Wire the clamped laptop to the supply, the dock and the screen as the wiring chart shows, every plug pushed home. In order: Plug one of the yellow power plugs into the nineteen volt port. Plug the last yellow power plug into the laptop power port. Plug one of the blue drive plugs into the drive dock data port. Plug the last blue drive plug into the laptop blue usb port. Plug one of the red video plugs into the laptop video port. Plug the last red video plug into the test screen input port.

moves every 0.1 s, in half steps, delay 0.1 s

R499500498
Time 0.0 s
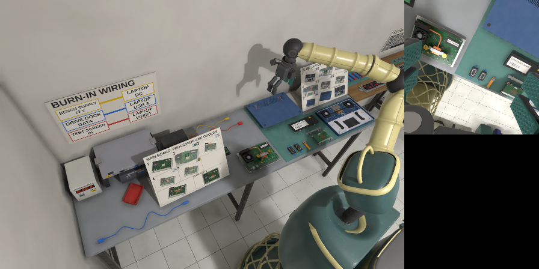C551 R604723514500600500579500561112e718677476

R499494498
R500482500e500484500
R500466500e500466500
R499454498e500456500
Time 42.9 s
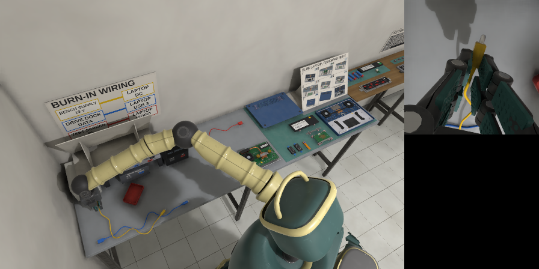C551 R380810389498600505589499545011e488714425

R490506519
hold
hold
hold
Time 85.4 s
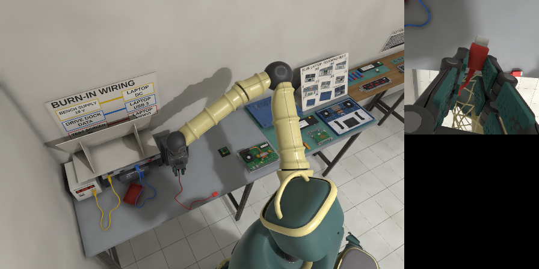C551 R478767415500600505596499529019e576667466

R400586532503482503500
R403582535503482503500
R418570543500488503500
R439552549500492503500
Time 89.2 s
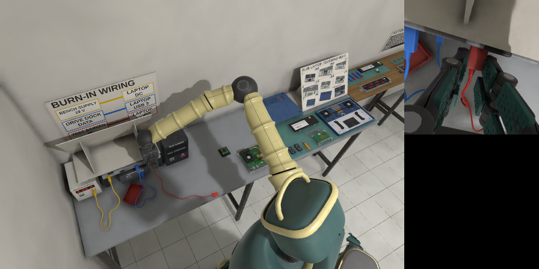C551 R443793437499600504589499545019e549686467

hold
hold
hold
R499498499503500503500
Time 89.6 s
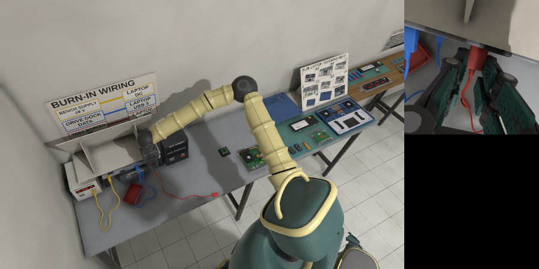C551 R443793437498600505589499545019e549685467

hold
R500498497
hold
hold
R500498497500500500512
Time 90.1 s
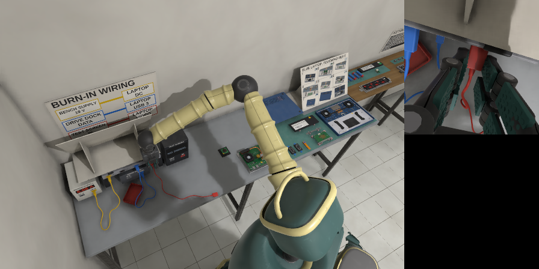C551 R443793437497600506589500545019e549685467

hold
hold
hold
R504490489
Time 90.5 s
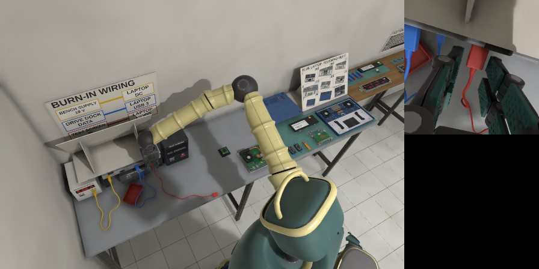C551 R443793437497600506589500545031e549685467

R513476472
R534466457500514500500
R561466449500534500500
R579474454501552501503
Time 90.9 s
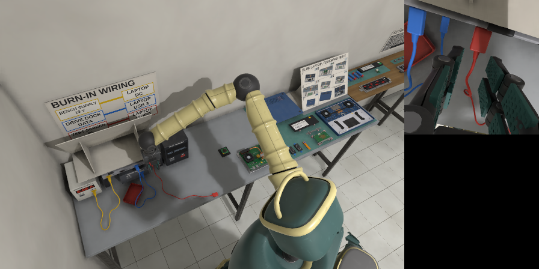C551 R447789432497600506591500542031e551681466

R587486466503566500500
R587496474501574499500
R586500477501574499500
R589500477501576499500
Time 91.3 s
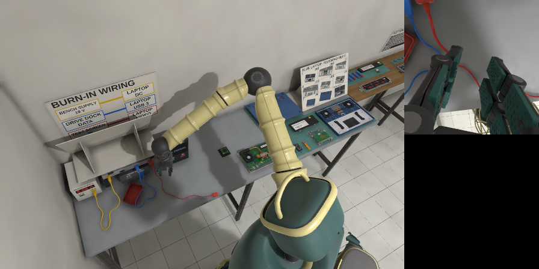C551 R464785424499600508600501497034e561672465

R591500476500576497500
R591500476500576497500
R588500476500574497503
R588502476500574497500
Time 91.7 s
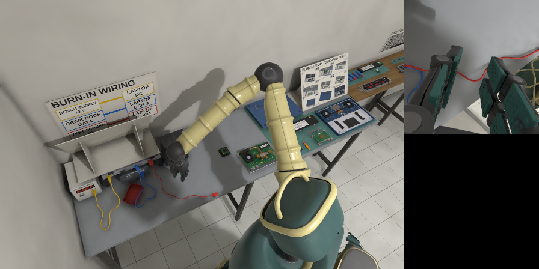C551 R484785419505600508583501444034e571666465

R592508475502576496500
R591528476502568496500
R591560476500556497500
R581584480499538498500
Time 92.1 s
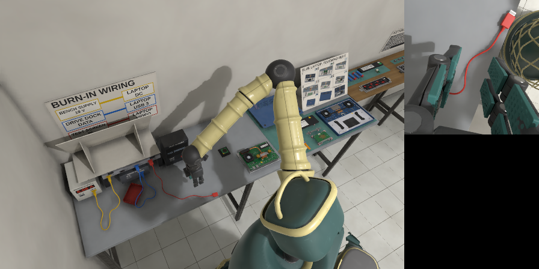C551 R503788414510599506542501409037e581662464

R563596484499518498500
R545588487
R527564492
R516536494
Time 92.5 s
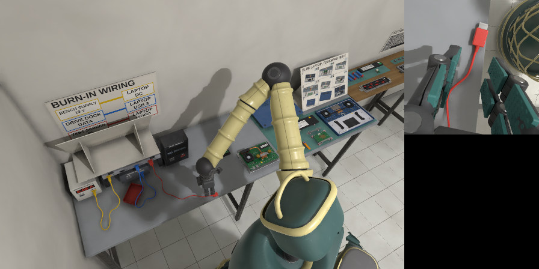C551 R518807410511599503526500403037e578669468

R507514496
hold
hold
hold
hold
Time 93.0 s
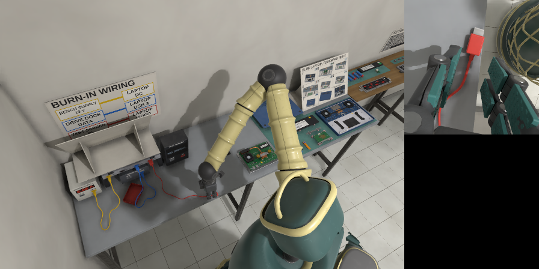C551 R520812409511599503526500403037e575671469

hold
R499498501
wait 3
R504516502500500497496
R508532503500500497494
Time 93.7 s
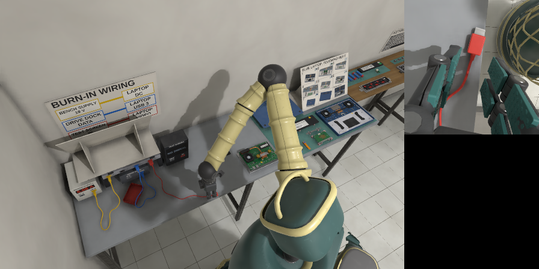C551 R520812410511599503526500403037e575671469

R507538502
R506534500500498500500
R504528499
R502520499
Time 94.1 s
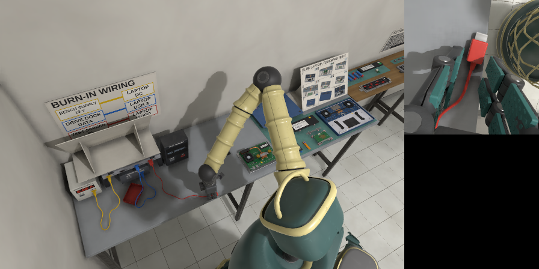C551 R521819410513599503527500404031e571675470

R500510500
R500506500500500500490
R500506500500500500490
R500504500500500500490
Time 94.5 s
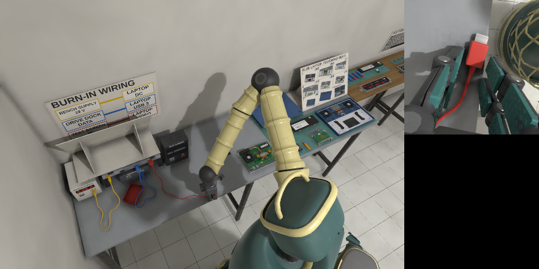C551 R521821410512599503527500404031e570677470

R499504501500500500479
hold
hold
R500504500
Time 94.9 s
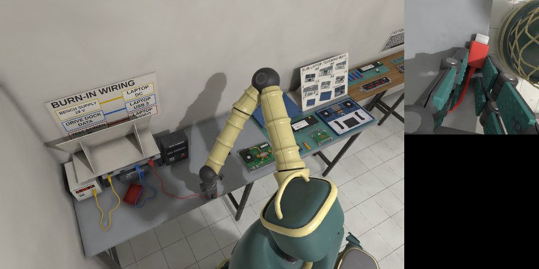C551 R521821410511599503527500404019e570677470

hold
hold
R497480505
R491454511502494499500
R480440523501472499500e535464488
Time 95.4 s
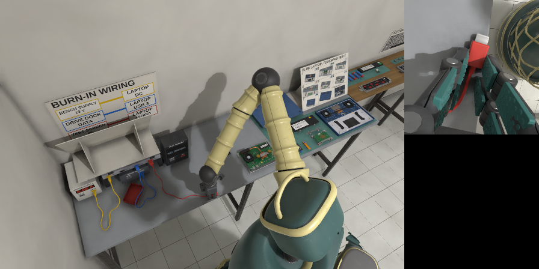C551 R521820411512599503527500404019e571676470

R469446535500450497500
R463468543500438497500
R462490547502430499500
R462500547502428499500
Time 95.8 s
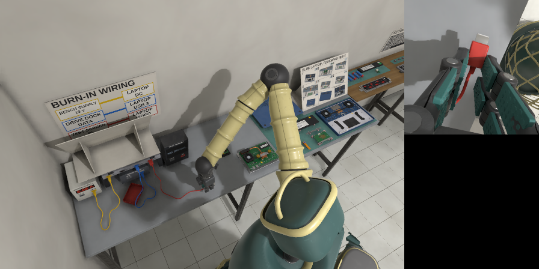C551 R515809417511599507556499417019e577669468

R462500547502426499500
R460498546503428500500
R460500546503426500500
R463500546503428500500
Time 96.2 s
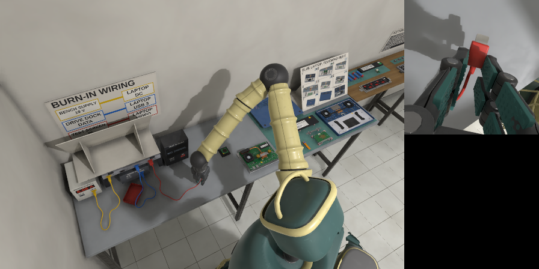C551 R507809428507599512591499458019e577670468

R462500547501428501500e515510508
R460500546501428501500e516514510
R462500547503428500500e514514509
R460506554503440500500
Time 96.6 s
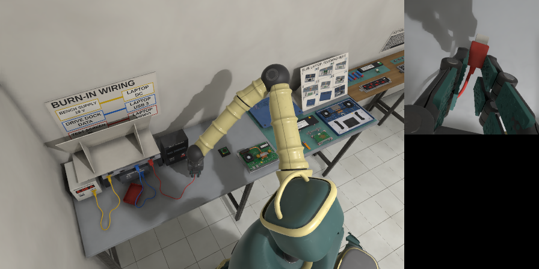C551 R498810438499599514599499512019e579672469

R459510560500456500500
R467512556500476500500
R479512543501492502500
R489506523
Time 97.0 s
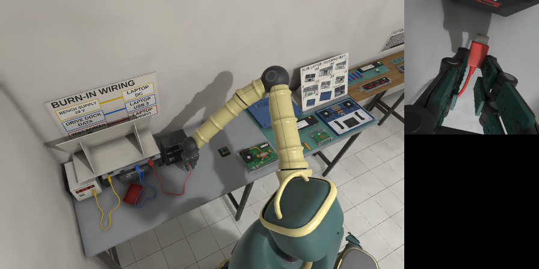C551 R490812450495599513590499544019e580675471

hold
R500498497
hold
hold
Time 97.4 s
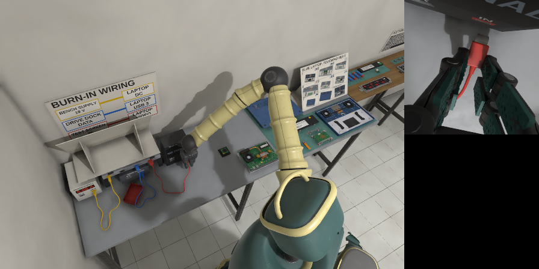C551 R489812453494599514589499545019e579676472

hold
R497498500
R493496501499498501500
R490496504
R491496505
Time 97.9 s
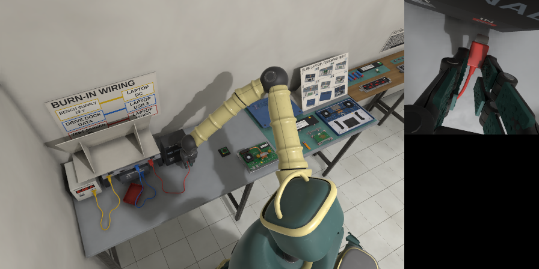C551 R488812453493599513589500545019e579676472

R492498507
R494498508
R495498510
R495500510
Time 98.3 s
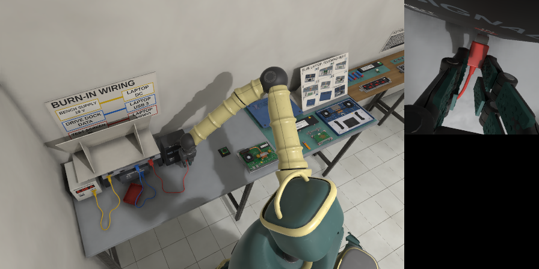C551 R487812455493599513589500545019e579677472

R495500510
R495500510
R492500512
R491500514
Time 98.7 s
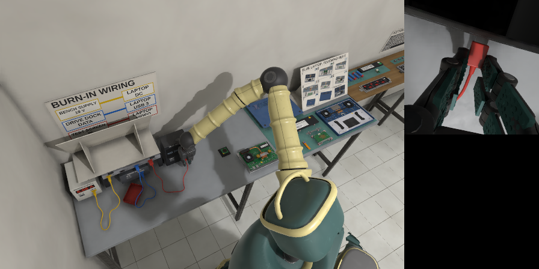C551 R486812457494599513589500545019e579677472

R490500516
R489500518
R490500516
R498500501500500500500
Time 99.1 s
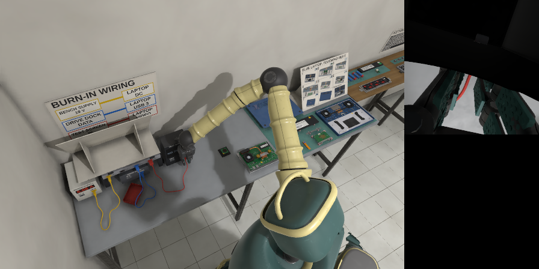C551 R485812458494599512589500545019e579678473

R497502500503500500500
R497502500504500502500
hold
R499500501
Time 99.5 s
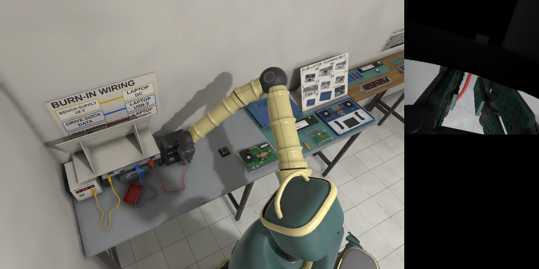C551 R485812458494599513589499545019e578677472

hold
hold
R497500500501500501500
R499500498
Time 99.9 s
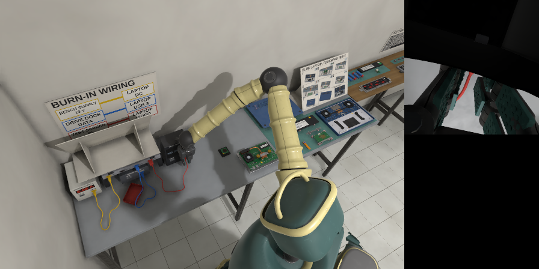C551 R485812458494599512589500545019e579677472

R500500497
hold
hold
R500500497500500500512
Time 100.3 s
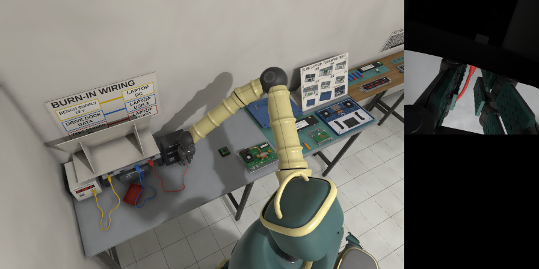C551 R485812458493599513589500546019e579677472

hold
hold
R499500498
R500494494
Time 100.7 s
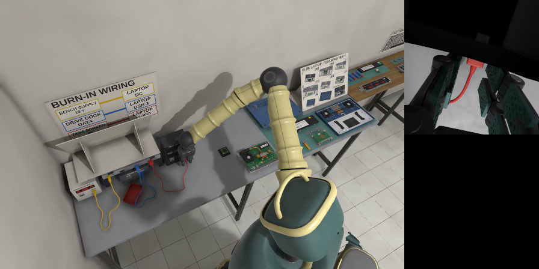C551 R485812458493599513589500546031e579677472

R508480479
R514462461500504500500
R508434448498512504503
R494412444495522507506
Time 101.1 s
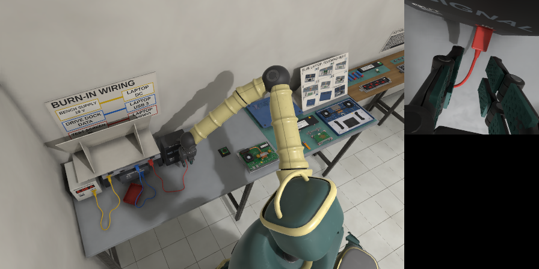C551 R487806452493599513590500543032e580674471

R473400449494532508500
R459396456494540511504
R450394459493544514500
R450394461495544515503
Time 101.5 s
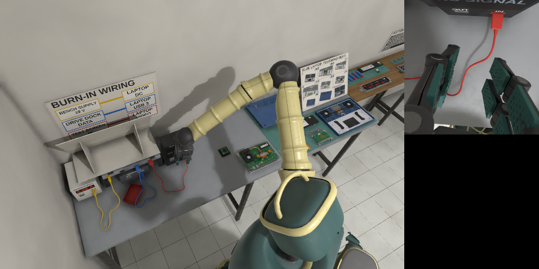C551 R481785442488599512598509519041e585664466

R444394464496542514500
R437396468498542515500
R432402472499542514500
R426406477499542514503
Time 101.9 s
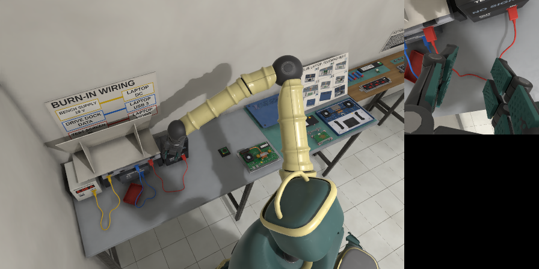C551 R469762435481597515597521487044e583652457

R419408481502540514500
R415414485503538513500e445446434
R410418489503538513500
R407418491505538514500
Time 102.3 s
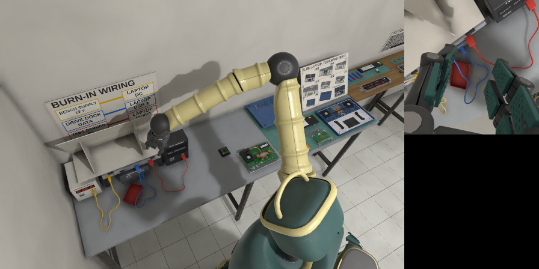C551 R451743431478595522586530459047e573641445

R406422493506538513500
R405424495508536512500
R404424494508536512500
R405422495508536512500
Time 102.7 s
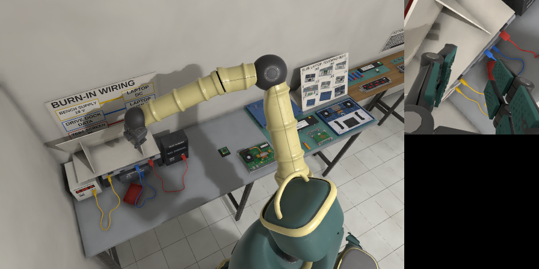C551 R430726430478592533568539438047e558633431

R405424495509536510500
R408438501511536509500e413496419
R411470514509532508500e412510434
R427502527508524506500
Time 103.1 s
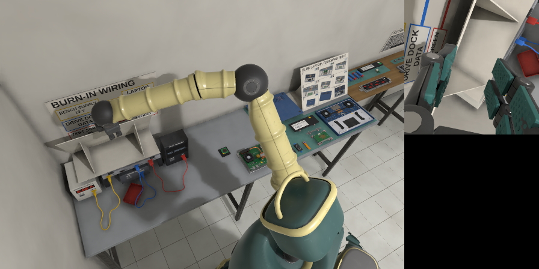C551 R410711430482588544547547425047e540631414

R457526530505512503500
R486532526
R499520514
hold
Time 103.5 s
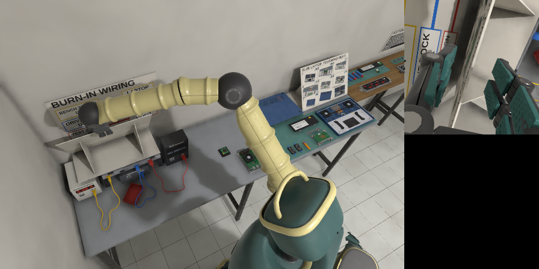C551 R402716435485587548539550423047e528636410

R500500497501500501500
hold
hold
R501500502
